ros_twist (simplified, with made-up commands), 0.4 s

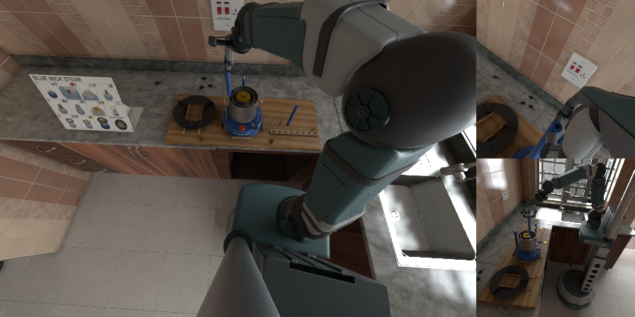R 524 339 421, -3 26 -97, 96 27 4, 5, tips 18 30 107, 18 58 109, 7 44 65. Base. Head 12 67. Camera -4 185 831, 38 8 -92, 20 -98 0

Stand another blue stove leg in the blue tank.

twist: {linear: {x: -0.022, y: 0.030, z: -0.018}, angular: {x: 0.01, y: 0.01, z: 0.07}}
gripper: {position: 0.000}
thumb: {thumb_x: 0.000, thumb_y: 0.000, thumb_z: 0.000}
index: {index_x: 0.000, index_y: 0.000, index_z: 0.000}
middle: {middle_x: 0.000, middle_y: 0.001, middle_z: -0.003}
cmd_vel: {linear: {x: 0.000, y: 0.000}, angular: {z: 0.000}}
head: {pan: 0.00, tilt: 0.00}
